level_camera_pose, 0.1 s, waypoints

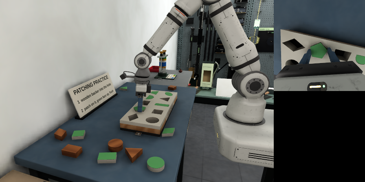R 10 360 840, -7 100 1, 4 0 100, 56. Base. Camera 420, 0 32 95, 100 1 0
R502590460493600501504500600056 B500500500

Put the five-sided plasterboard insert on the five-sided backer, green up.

R502590460493600501504500600063
